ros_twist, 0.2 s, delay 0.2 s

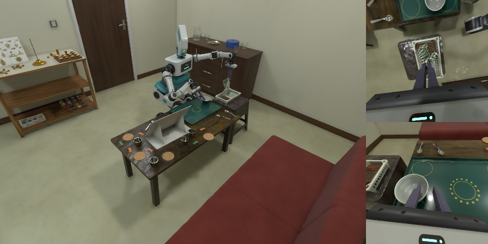R 455 -94 48, 75 -3 -66, -17 -97 -16, 40. L 597 216 262, 0 0 -100, -98 18 0, 6. Base. Camera 1454 -1897 1245, -46 66 -59, 81 59 2

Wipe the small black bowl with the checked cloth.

right_twist: {linear: {x: 0.000, y: 0.000, z: 0.000}, angular: {x: 0.00, y: 0.00, z: 0.00}}
right_gripper: {position: 0.000}
left_twist: {linear: {x: 0.000, y: 0.000, z: 0.000}, angular: {x: 0.00, y: 0.00, z: 0.00}}
left_gripper: {position: 0.006}
cmd_vel: {linear: {x: 0.000, y: 0.000}, angular: {z: 0.00}}
